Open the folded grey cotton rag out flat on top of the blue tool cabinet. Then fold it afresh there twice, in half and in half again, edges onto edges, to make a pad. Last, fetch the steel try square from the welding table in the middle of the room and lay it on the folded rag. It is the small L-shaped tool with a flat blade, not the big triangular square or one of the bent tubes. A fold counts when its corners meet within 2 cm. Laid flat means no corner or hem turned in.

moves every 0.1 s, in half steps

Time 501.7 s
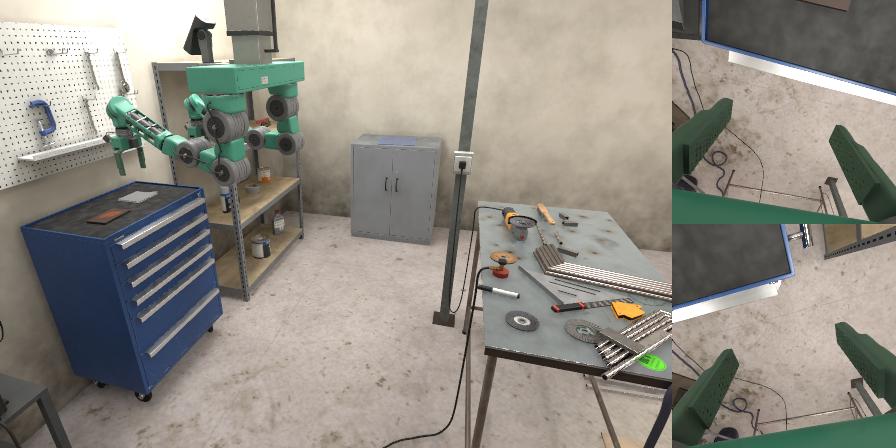C524 R325623754500600500531500595104e407596723 L285615651500600500531500595104e365587615

R500500500500500500488 L500500500500500500495
R486500495500498503500 L483504520501502504500
R463500484502496507476e492504500 L457512553506504511490e469524526
R444498477503496508500 L436518578507506515500
R439496474503496508465 L431518586509506520485
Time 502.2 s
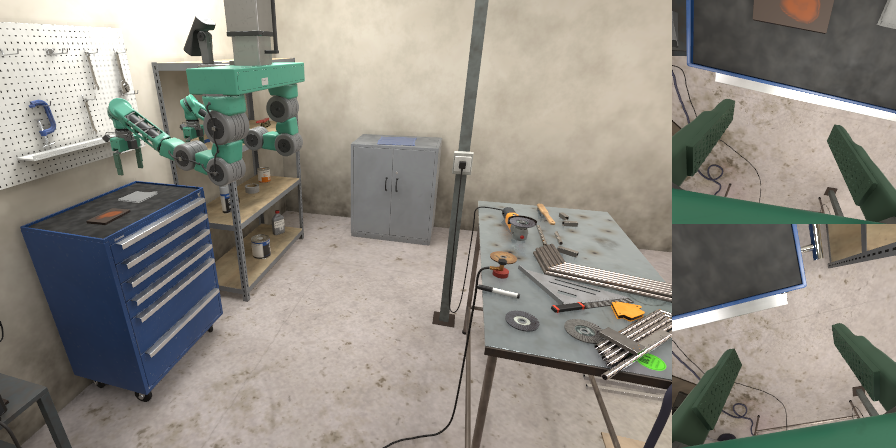C524 R317624750496600501529500596093e404597723 L276617661493600503533499594096e360591619

R437496476502496510500 L428516586509508520500
R439498474502494510467 L430518588509508520493
R440500476502494510500e479506499 L430518588509508520500e470498537
R439498474503496511473 L431518586510506521495
R440498476503496511500 L431518586510506521500
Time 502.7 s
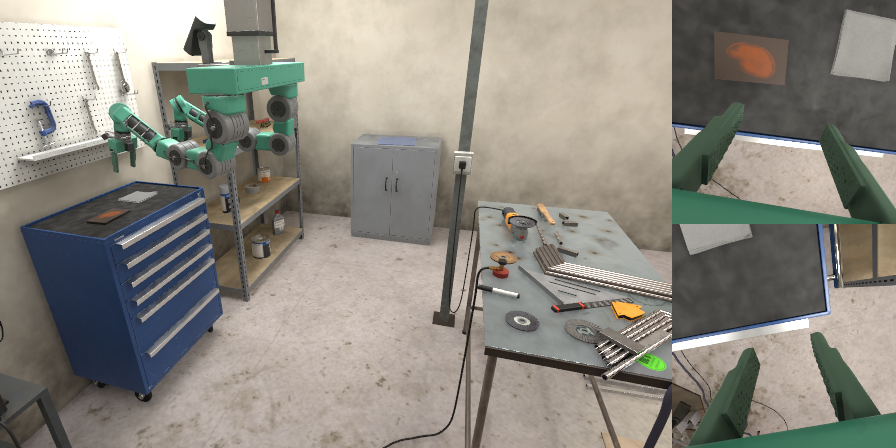C524 R302623744487599503525500597048e395598722 L259622682477597511539499592080e350593629

R439498474502494510479 L431518586509506520495
R440496476502494510500 L431516586509508520500
R440498476503496511482 L431518586509508520494
R441498474503496511500 L431516586510508521500
R441498474503496508500 L431516586510506521500
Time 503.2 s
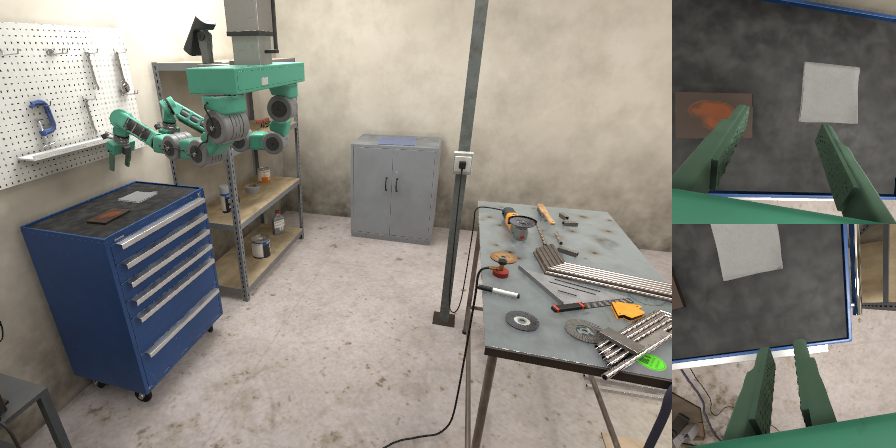C524 R288623738479598504521500598020e387598720 L243626702465592518545500589070e342586639

R454498481502496507500 L448512566507506515500
L474506533
R497500497 L493502507501500504500
L500502500
hold
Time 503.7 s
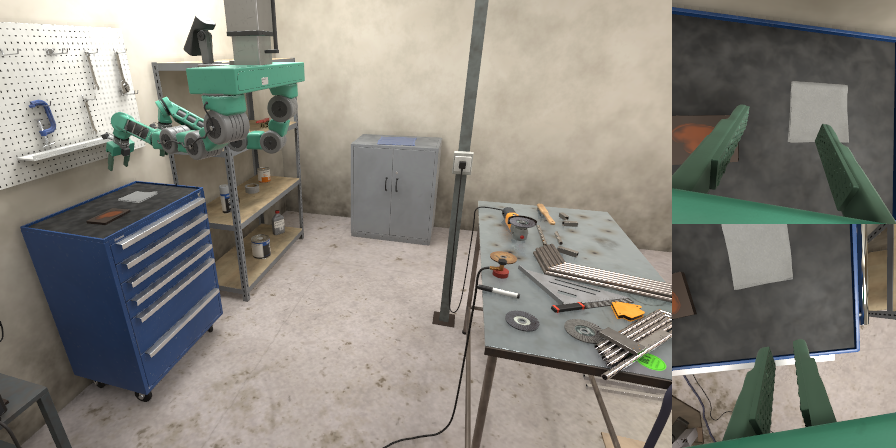C524 R282622735477597504519500598020e383597719 L236628710458588522546500589070e340580642

B500498500
B500489500
B500474500
B500459500
B500452500
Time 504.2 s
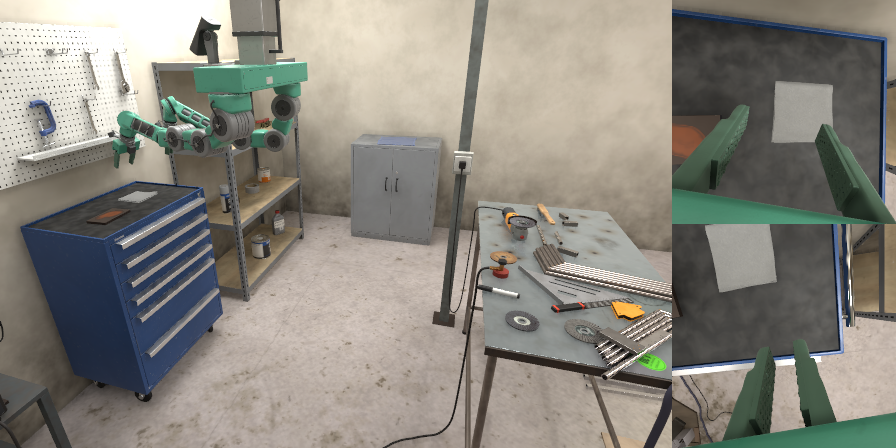C524 R286622747476597505519500598020e386597729 L240627722458588522547500589070e343580652

R500500503 B500455500
B500466500
hold
hold
hold
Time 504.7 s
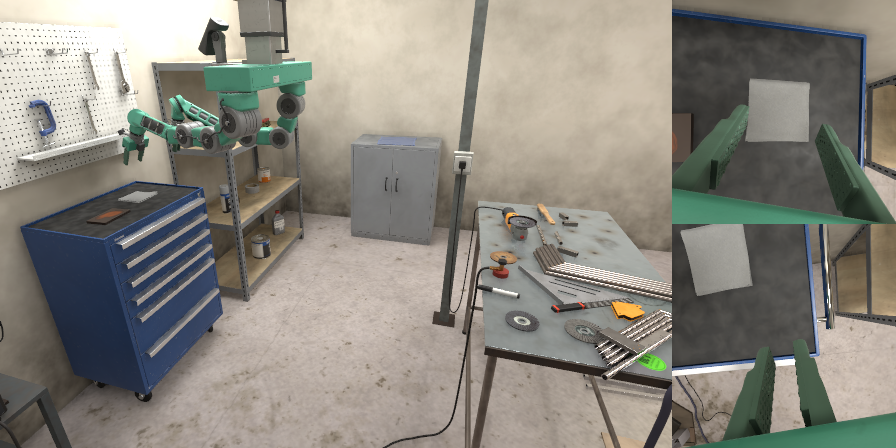C524 R289622757476597504519501598020e391597742 L243627732458588521546500589070e347580665

hold
hold
hold
hold
hold
hold
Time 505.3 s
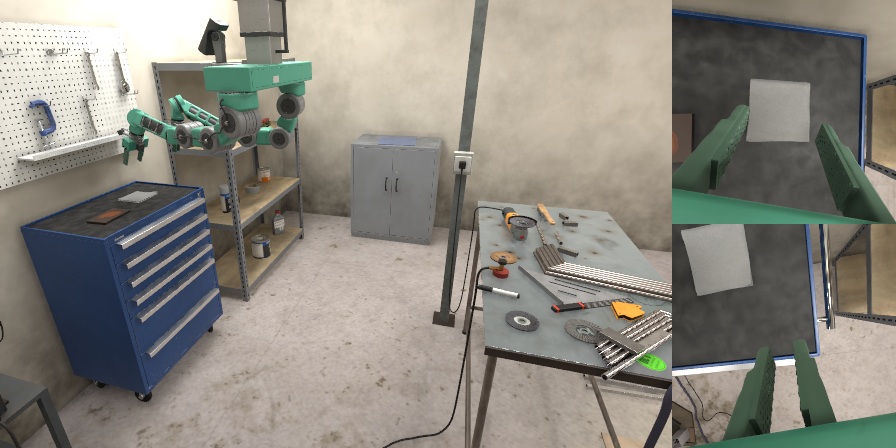C524 R289622758476597504519500598020e391597742 L243627732458588522546500589070e347580665

R500506500 L500506500
R500516500e500516500 L500516500e500516500
R500530500e500530500 L500530500e500530500
R501542499e500542500 L501544499e500542500
R500552500e503548500 L500550500e500546500
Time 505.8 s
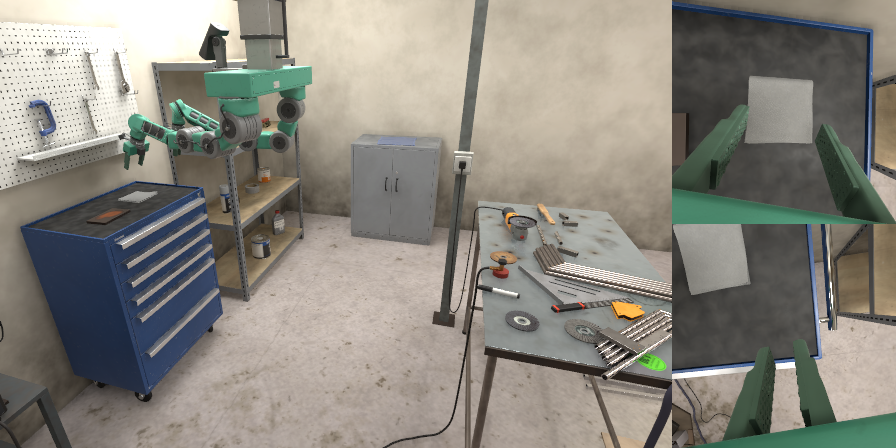C524 R289629758476597504519500598020e391602742 L243634732458588522546500589070e347585665

R500556500e503550500 L500556500e500550500
R500552500e500548500 L500550500e500548500
R500542500e500546500 L500544500e500546500
R500546500e500548500 L500544500e500546500
R500548500e500546500 L500548500e500546500
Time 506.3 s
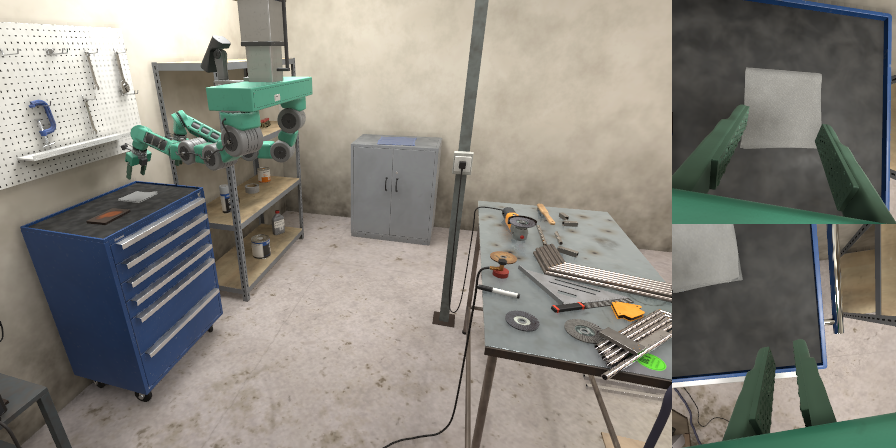C524 R289642758476597504519500598020e391614742 L243647732458588522546500589070e347597665

R500548500e500546500 L500548500e500546500
R500542500e500544500 L500544500e500546500
R500540500e500544500 L500540500e500544500
R500542500e500544500 L500542500e500544500
R500546500e500546500 L500546500e500546500
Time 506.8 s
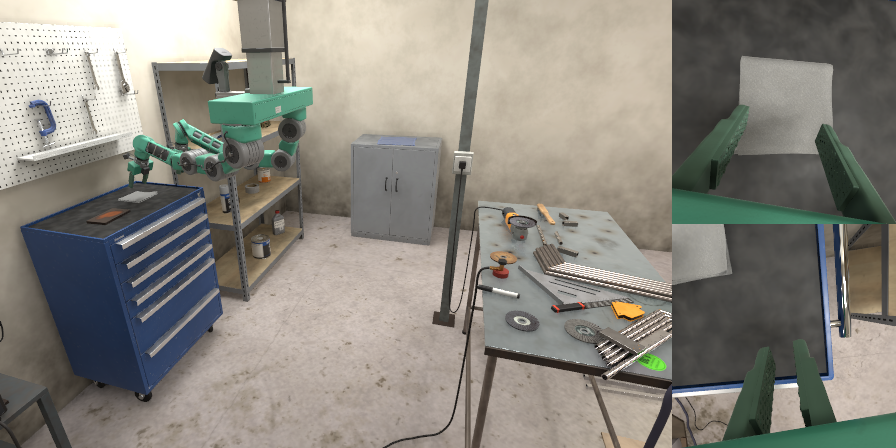C524 R289653758476597504519500598020e391626742 L243658732458588522546500589070e347609665

R500546500e500546500 L500548500e500546500
R500542500e500544500 L500544500e500544500
R500536500e499538501 L500536500e500540500
R500522500e497528500 L500522500e500530500
hold
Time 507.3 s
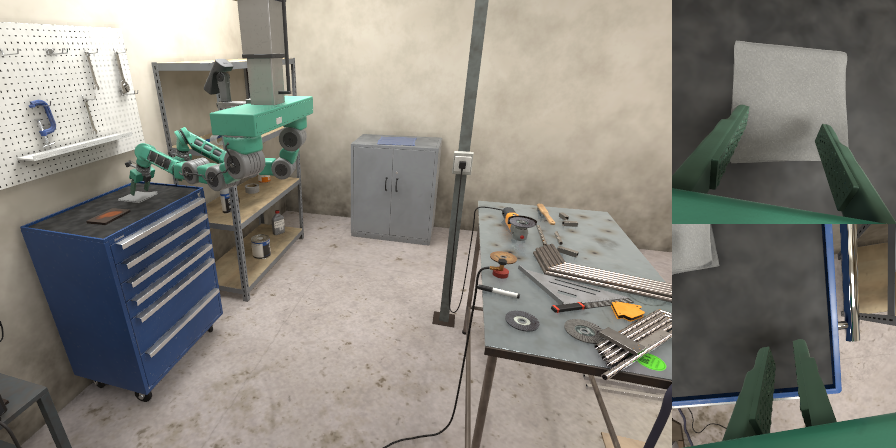C524 R289661758477597504519500598020e391636742 L243667732458588522546500589070e347619665

hold
hold
hold
hold
hold
L500504500
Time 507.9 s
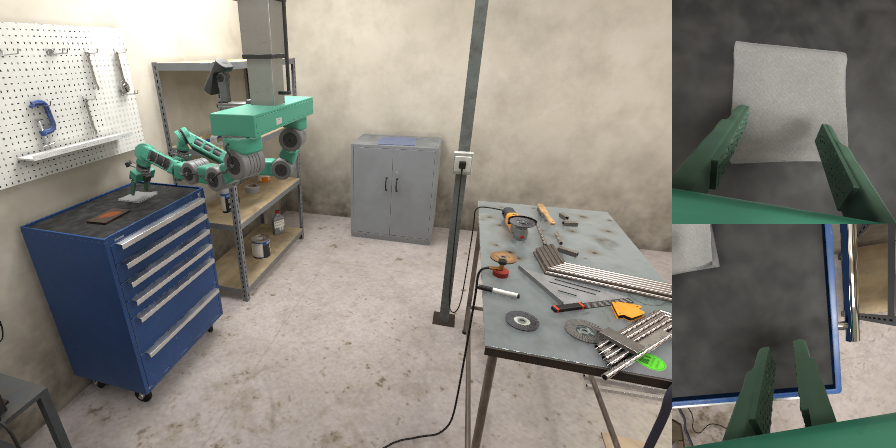C524 R289661758476597504519500598020e391636742 L243667732458588522546500589070e347619665

L501508501
L501512501
L503512503
L501512501
L501512501
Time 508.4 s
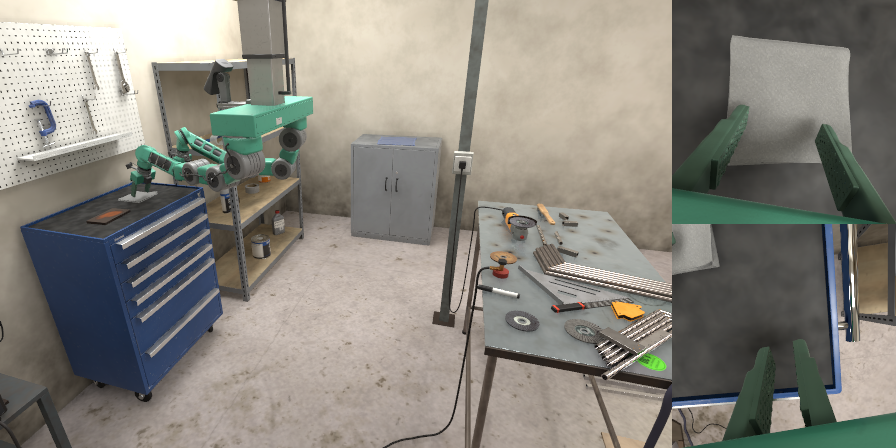C524 R289661758476597504519500598020e391636742 L243669733458588522546500589070e347620665

L500514500
L500512500
L500512500
L500512500
L500514500
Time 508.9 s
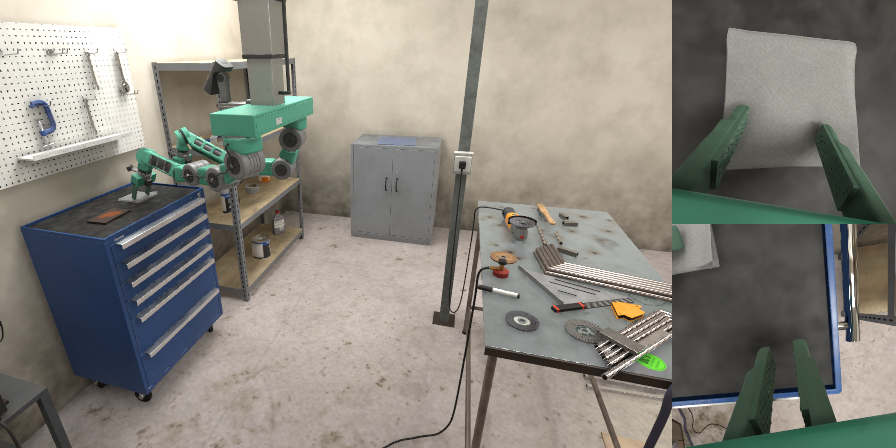C524 R289661758476597504519500598020e391636742 L243673733458588522546500589070e347622665

L500512500
L500512500
L500500500
hold
hold
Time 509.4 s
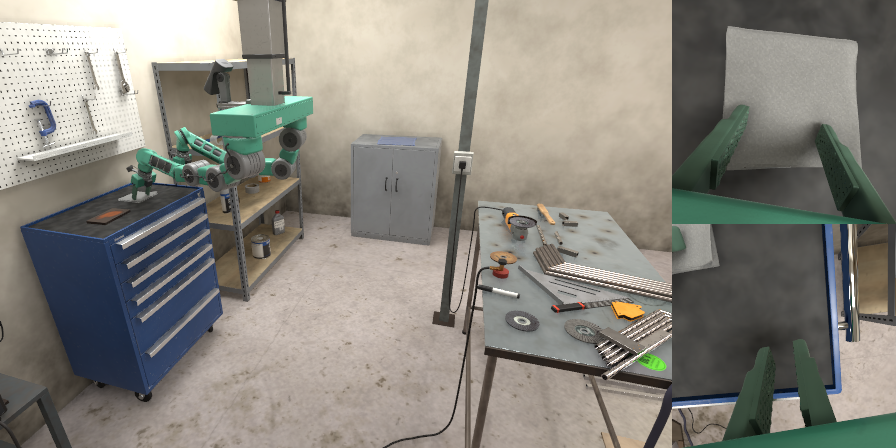C524 R289661758476597504519500598020e391636742 L243673733458588522546500589070e347622665

hold
hold
hold
L522502491500498497500
L548504482499494496500
L567506476497492494500
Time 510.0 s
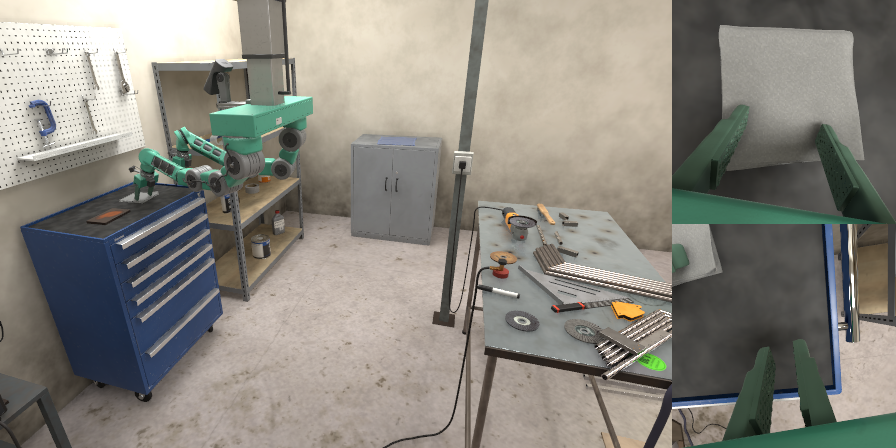C524 R289661758476597504519500598020e391636742 L249673731459589520544500590070e350627663

L572504477497492494500
L573504476497492492500
L570502476497490492497
L555492481497492494500
L535480487499496496493
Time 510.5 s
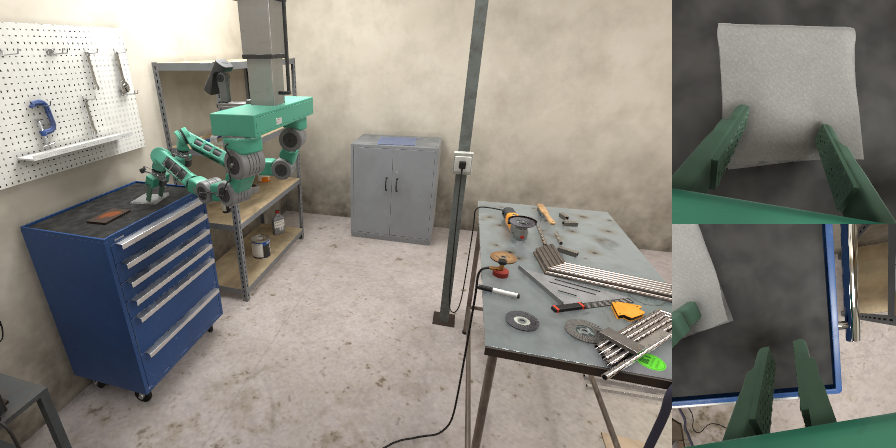C524 R289661758477597504519500598020e391636742 L265673725462591516538500592070e360640659

R497500497 L515464487499504499500
R493500490 L501458482499514499487
R487500476 L498462462499534499500
R481502462500502500500 L497464442499552499490
R478502454 L497468428499562499500
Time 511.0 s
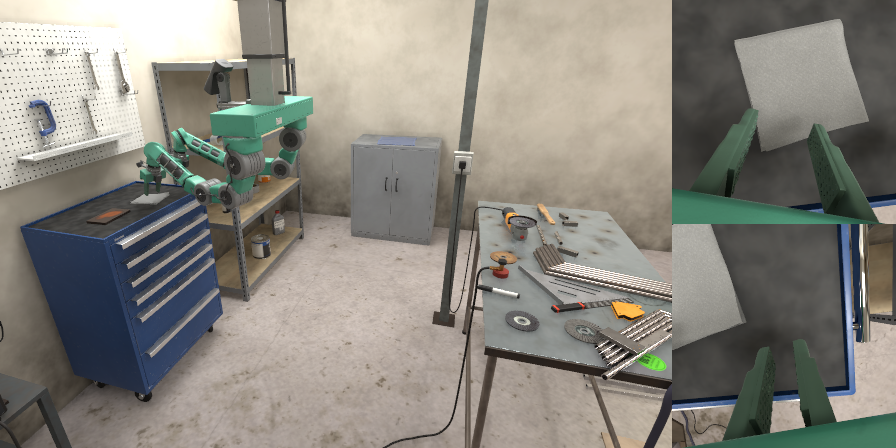C524 R287662752477597504520500598020e389636740 L266663716468592524561500579048e360640654

R476504452500504500500 L497470428500564497488
R475502454 L499472432500564497500
R472504448 L503476436499564499490
R469508434 L509480436499566499500
R462512422 L513486438499564499492
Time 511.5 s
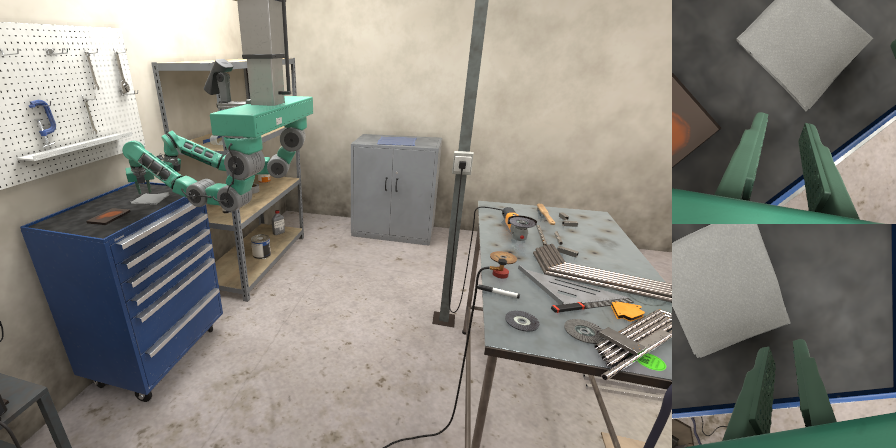C524 R280663738477597505521500598020e384633735 L267657699487592537594499535032e356637644

R457514412e483492481 L517490439499564501500e490470471
R454516409e468472461 L519494440499566501491e498482482
R456516408 L521496443497566500500
R457516415 L517498447499560499500
R472508443 L511494466499540499500
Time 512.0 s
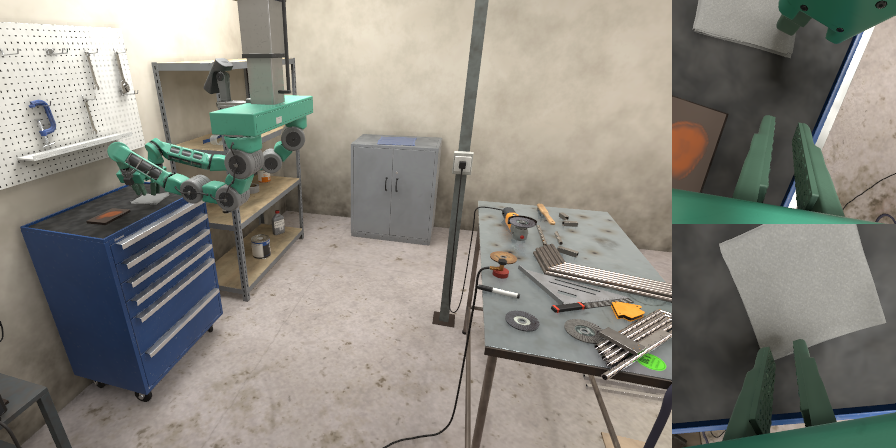C524 R269667716477597505521500598020e376626725 L272655685507592537598500482020e353631638

hold
hold
hold
hold
R493512502500496500500
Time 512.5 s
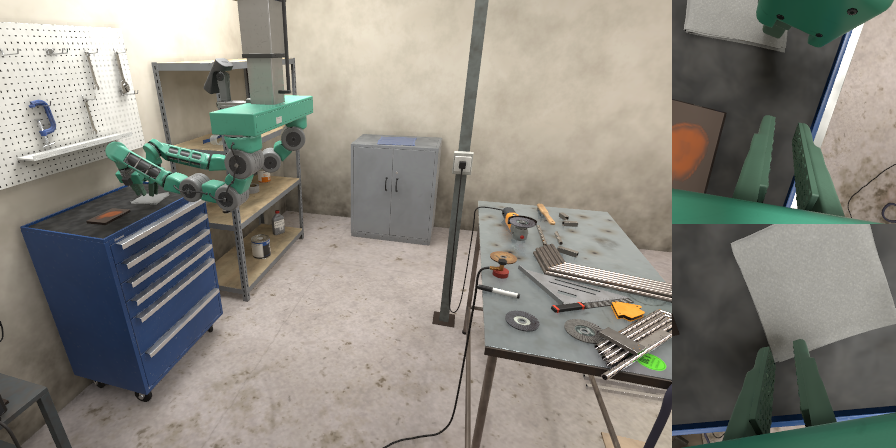C524 R269667715477597505521500598020e375625724 L272655685508593537598500479020e352629637

R490526504500492500500
R489534506500490500500
R489530503500490500500
R492524500500492500500
R497516500
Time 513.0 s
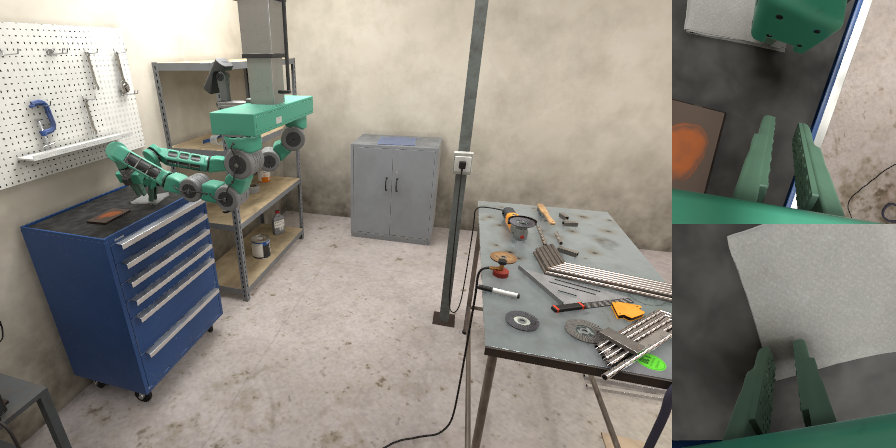C524 R266674715477597503513500599020e374625725 L272655685508593537598500479020e352629637

R499512501
R500512500
R500508500
hold
hold
R500504503500500500492
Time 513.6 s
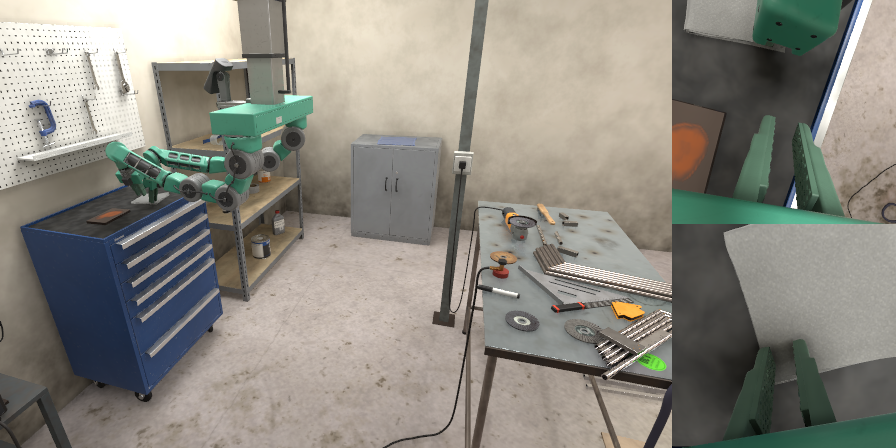C524 R266676715476597503513500599020e374626725 L272655685508593537598500479020e352629637

R500506506500500500490
R500508508500500500490
R502508510
R502508510500500500493
R502508510500500500495
